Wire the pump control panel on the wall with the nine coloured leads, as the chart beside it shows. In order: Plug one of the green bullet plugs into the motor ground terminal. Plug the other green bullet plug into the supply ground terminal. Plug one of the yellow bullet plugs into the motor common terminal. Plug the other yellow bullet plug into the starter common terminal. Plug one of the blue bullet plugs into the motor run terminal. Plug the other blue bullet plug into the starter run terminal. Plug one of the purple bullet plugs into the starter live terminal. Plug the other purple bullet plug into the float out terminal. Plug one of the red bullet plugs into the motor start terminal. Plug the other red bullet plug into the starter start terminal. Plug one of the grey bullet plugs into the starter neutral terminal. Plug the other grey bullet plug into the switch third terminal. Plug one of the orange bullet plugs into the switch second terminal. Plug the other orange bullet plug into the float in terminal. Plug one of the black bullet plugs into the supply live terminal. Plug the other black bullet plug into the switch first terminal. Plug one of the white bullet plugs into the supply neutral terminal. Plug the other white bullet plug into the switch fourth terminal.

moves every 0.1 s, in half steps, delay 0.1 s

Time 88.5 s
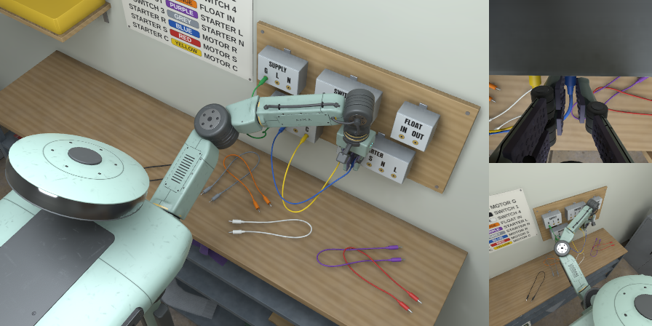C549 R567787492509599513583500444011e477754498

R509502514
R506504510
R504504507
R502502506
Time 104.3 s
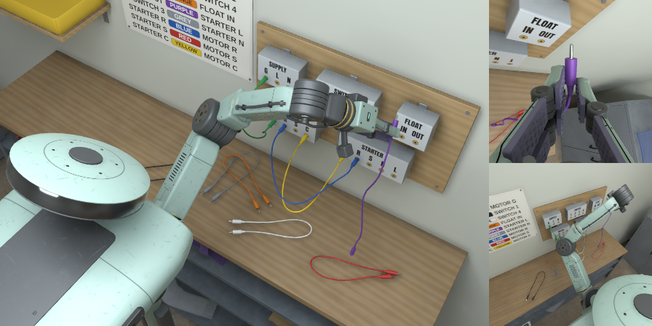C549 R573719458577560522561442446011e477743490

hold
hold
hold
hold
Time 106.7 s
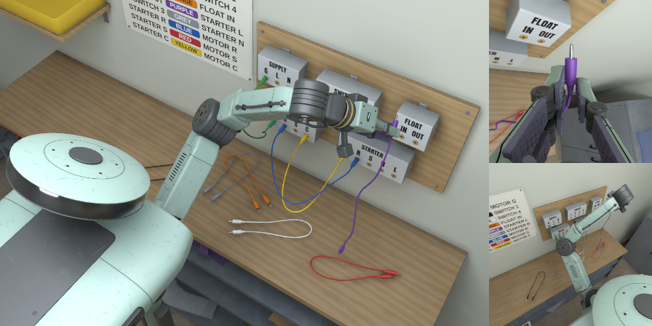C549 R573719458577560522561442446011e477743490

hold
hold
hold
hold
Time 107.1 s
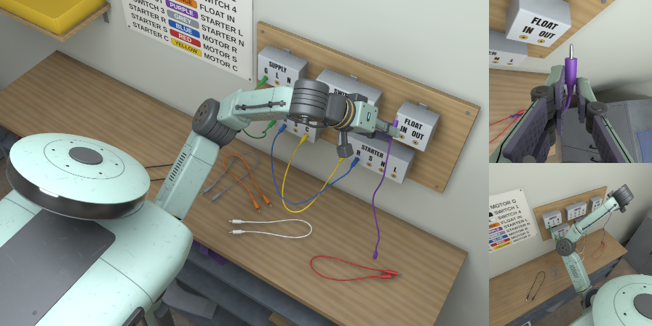C549 R573719458577560522561442446011e477743490

hold
hold
hold
hold
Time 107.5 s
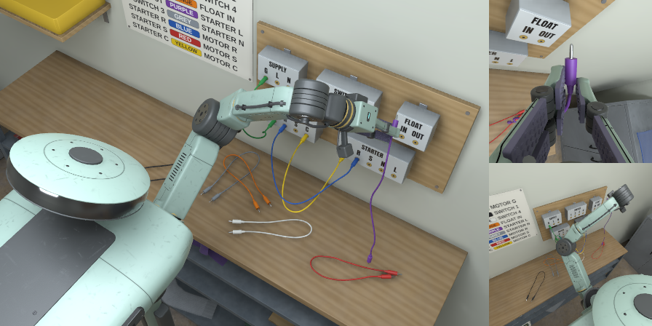C549 R573719458577560522561442446011e477743490

hold
hold
hold
hold
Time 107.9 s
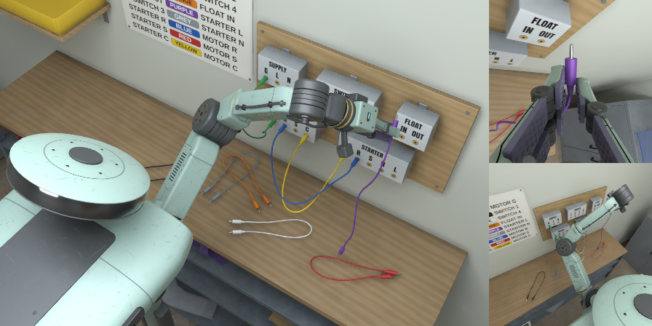C549 R573719458577560522561442446011e477743490

hold
hold
hold
hold
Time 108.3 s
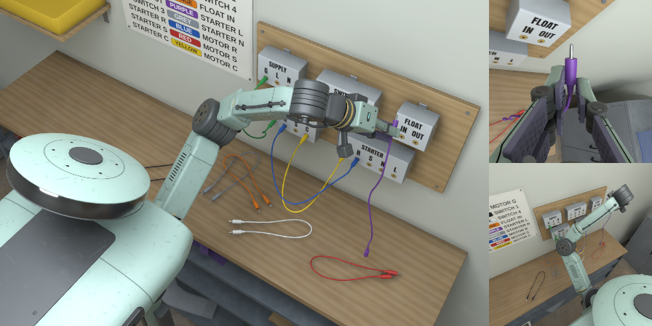C549 R573719458577560522561442446011e477743490

hold
hold
hold
hold
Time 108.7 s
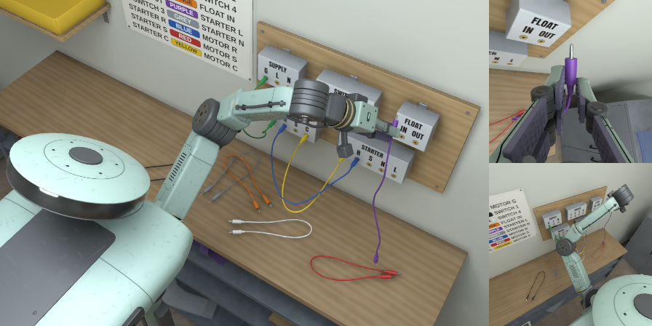C549 R573719458577560522561442446011e477743490

hold
hold
hold
hold
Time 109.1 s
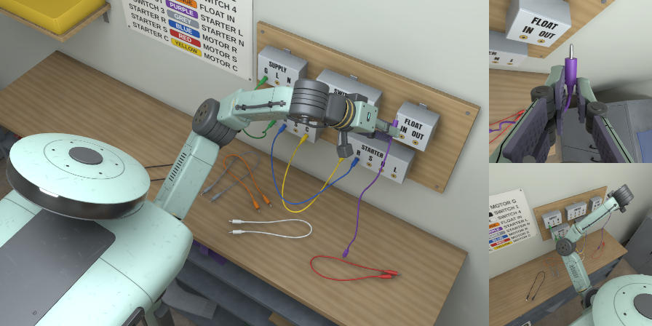C549 R573719458577560522561442446011e477743490

hold
hold
hold
hold
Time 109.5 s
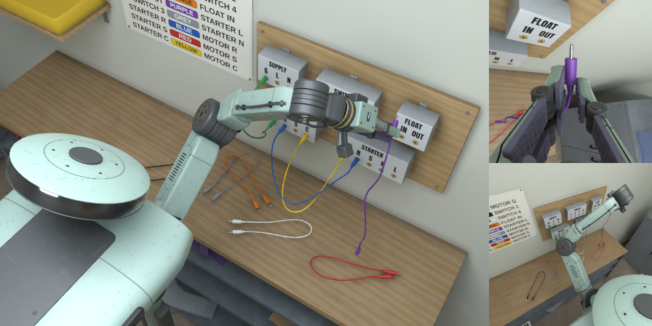C549 R573719458577560522561442446011e477743490

hold
hold
hold
hold
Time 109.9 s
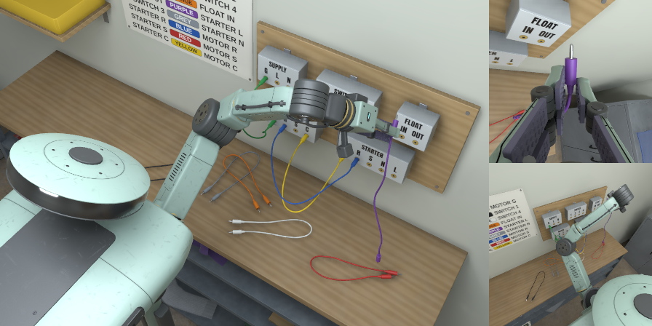C549 R573719458577560522561442446011e477743490

hold
hold
hold
hold
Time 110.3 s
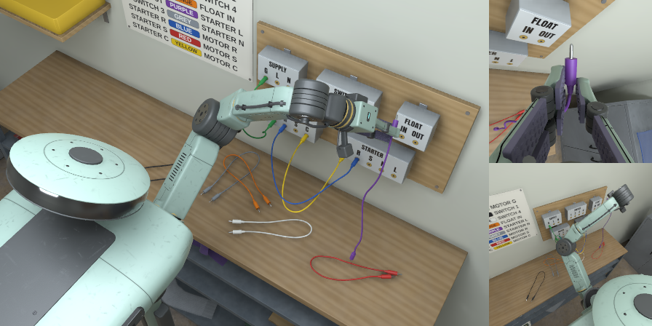C549 R573719458577560522561442446011e477743490

hold
hold
hold
hold
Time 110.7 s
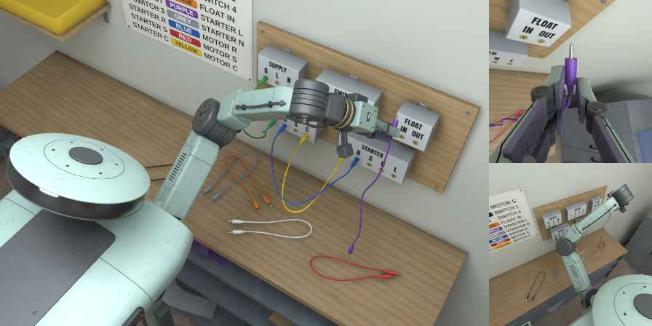C549 R573719458577560522561442446011e477743490

hold
hold
hold
hold
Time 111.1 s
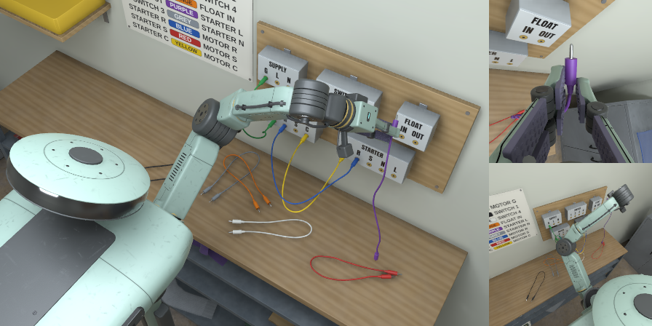C549 R573719458577560522561442446011e477743490

hold
hold
hold
hold
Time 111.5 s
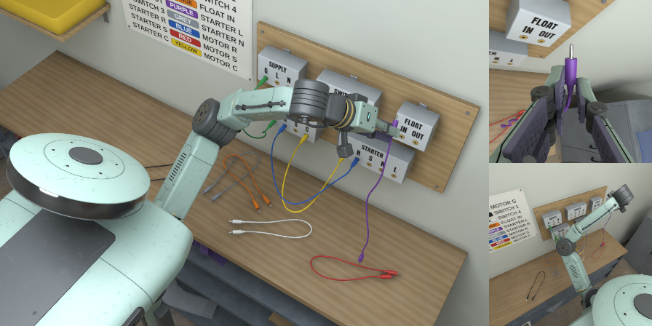C549 R573719458577560522561442446011e477743490

hold
hold
hold
hold
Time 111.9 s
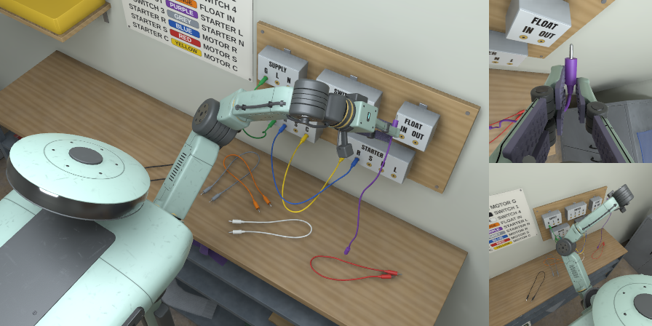C549 R573719458577560522561442446011e477743490

hold
hold
hold
hold
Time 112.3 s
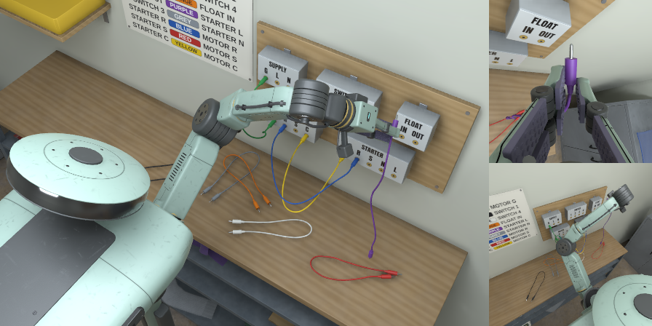C549 R573719458577560522561442446011e477743490

hold
hold
hold
hold
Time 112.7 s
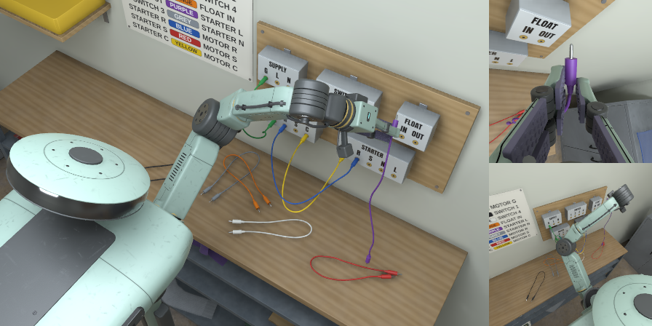C549 R573719458577560522561442446011e477743490

hold
hold
hold
hold
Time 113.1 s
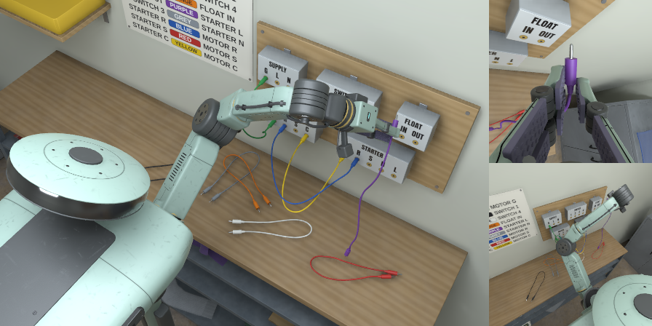C549 R573719458577560522561442446011e477743490

hold
hold
hold
hold
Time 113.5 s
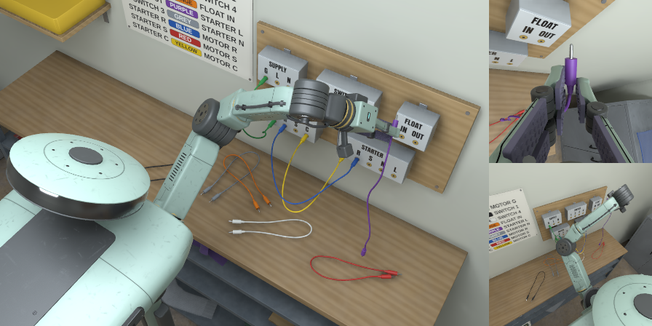C549 R573719458577560522561442446011e477743490

hold
hold
hold
hold
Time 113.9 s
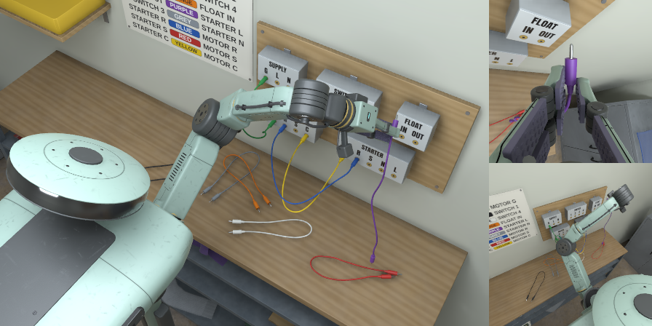C549 R573719458577560522561442446011e477743490

hold
hold
hold
hold
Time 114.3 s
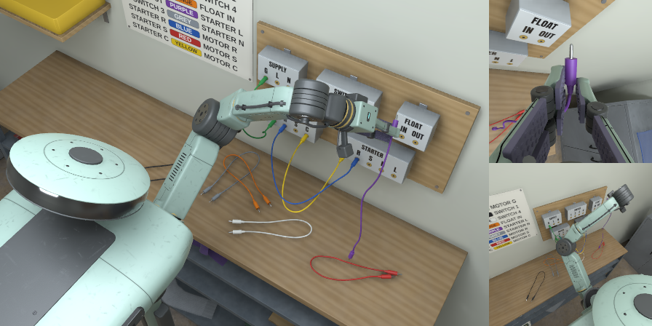C549 R573719458577560522561442446011e477743490

hold
hold
hold
hold
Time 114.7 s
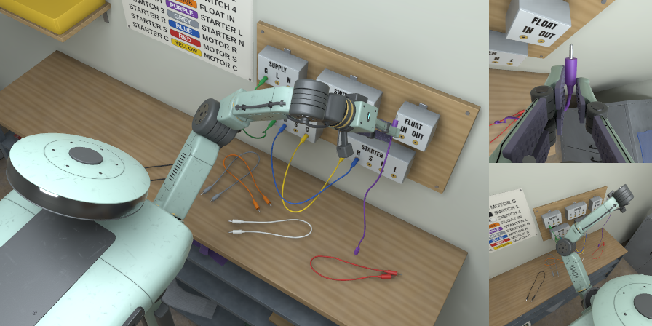C549 R573719458577560522561442446011e477743490

hold
hold
hold
hold
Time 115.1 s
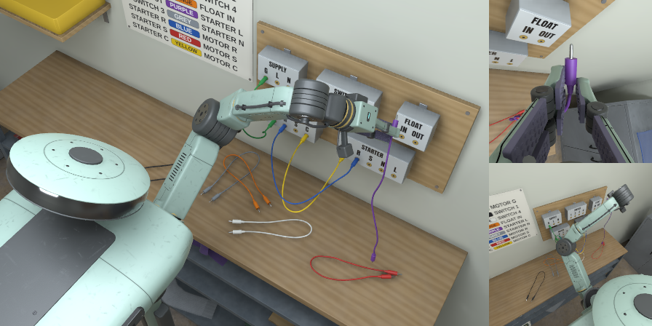C549 R573719458577560522561442446011e477743490

hold
R505504493
R508508485498500501500
R517518473498500504500
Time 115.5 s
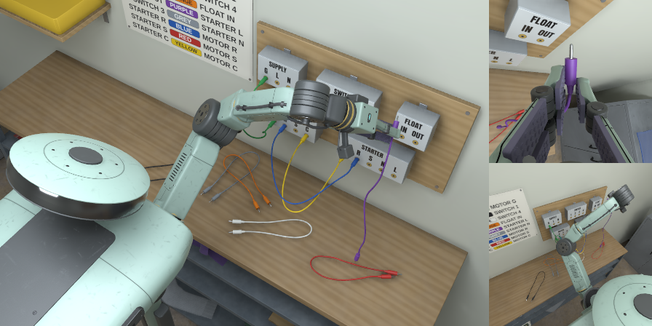C549 R574720457577561521561442446011e478743490

R522524464500500506500
R525528458501500507500
R527530454500500506500e548516473
R527532454500500506500e549520472
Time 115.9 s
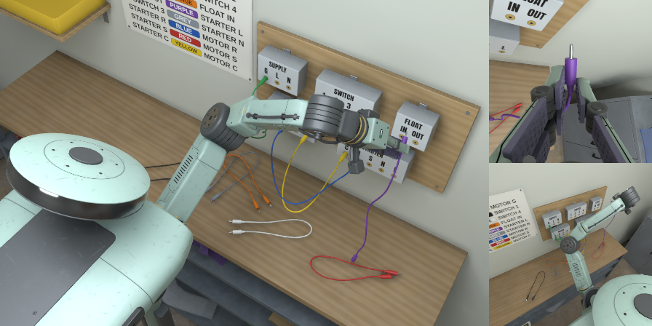C549 R579726448574564521564445446011e485744485

R526536457499500508500
R520540470500500513500
R514548483500502518500
R508562504498502525500
